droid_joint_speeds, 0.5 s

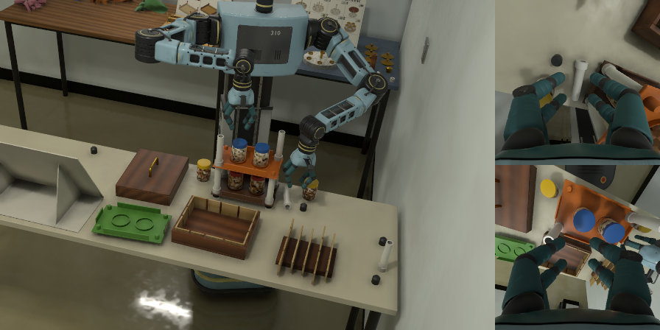R joints 97 43 -93 121 95 -88 -13, 383 -109 305, 0 0 -100, -2 100 0, 34, tips 19 -25 131, 19 25 131, -19 25 131, -19 -25 131. L joints 59 36 -83 96 -113 75 -29, 450 102 109, 1 -12 -99, 1 -99 12, 34, tips 18 25 131, 19 -25 131, -19 -25 131, -19 25 131. Torso joints 800. Base. Camera 1979 -381 1247, -81 16 -56, 13 99 9

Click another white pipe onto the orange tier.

[0.00, 0.00, 0.00, 0.00, 0.00, 0.00, 0.00, 0.70, 0.000, 0.000, 0.000, 0.000, 0.000, 0.000, 0.000, 0.000, 0.000, 0.000, 0.000, 0.000, -0.02, -0.09, -0.03, -0.18, 0.02, -0.09, -0.25, 0.70, 0.000, 0.000, 0.000, 0.000, 0.000, 0.000, 0.000, 0.000, 0.000, 0.000, 0.000, 0.000, 0.000, 0.000, 0.000, 0.000]
